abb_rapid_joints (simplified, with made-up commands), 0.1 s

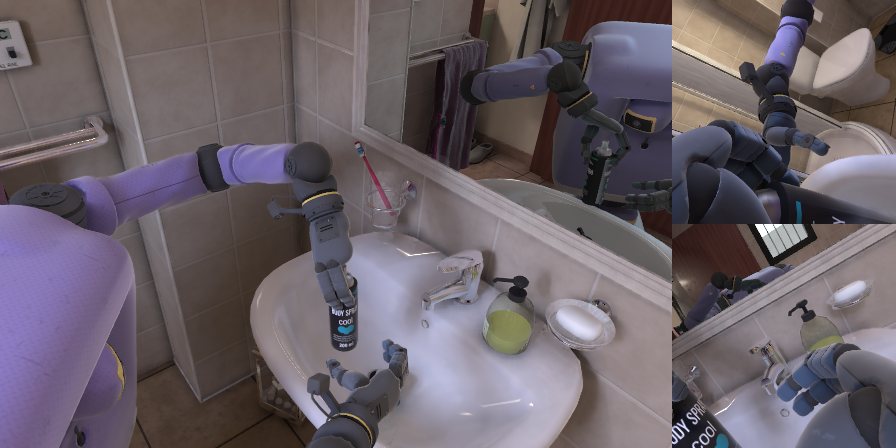R joints 74 21 -68 90 -105 25 -114, 582 89 941, -24 91 -33, 97 26 1, 71, tips 17 -3 105, 26 83 107, 7 83 107. L joints 91 51 -61 104 101 -65 -43, 554 173 1000, 34 -12 -93, -2 99 -13, 38, tips 17 -10 106, 26 -64 106, 7 -64 106. Torso joints 229. Camera 524 -414 1531, 3 82 -57, 100 -3 1
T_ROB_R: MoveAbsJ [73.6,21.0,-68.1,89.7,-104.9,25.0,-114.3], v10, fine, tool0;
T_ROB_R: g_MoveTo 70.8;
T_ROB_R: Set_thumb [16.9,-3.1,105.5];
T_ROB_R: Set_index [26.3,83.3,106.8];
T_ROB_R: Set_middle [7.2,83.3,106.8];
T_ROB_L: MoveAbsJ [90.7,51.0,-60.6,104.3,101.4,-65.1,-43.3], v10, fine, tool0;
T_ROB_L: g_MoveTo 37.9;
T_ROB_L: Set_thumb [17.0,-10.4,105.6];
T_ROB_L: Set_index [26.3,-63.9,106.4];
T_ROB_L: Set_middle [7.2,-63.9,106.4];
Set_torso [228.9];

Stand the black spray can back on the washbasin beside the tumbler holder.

T_ROB_R: MoveAbsJ [73.6,21.0,-68.1,89.7,-105.0,25.0,-114.2], v10, fine, tool0;
T_ROB_R: Set_thumb [17.0,-3.0,105.5];
T_ROB_R: Set_index [26.3,83.5,106.8];
T_ROB_R: Set_middle [7.2,83.5,106.8];
T_ROB_L: MoveAbsJ [90.6,51.8,-60.5,104.6,100.8,-64.8,-42.3], v40, fine, tool0;
T_ROB_L: g_MoveTo 23.2;
T_ROB_L: Set_thumb [18.8,-38.1,99.3];
T_ROB_L: Set_index [26.3,-45.1,99.5];
T_ROB_L: Set_middle [7.2,-54.0,103.8];
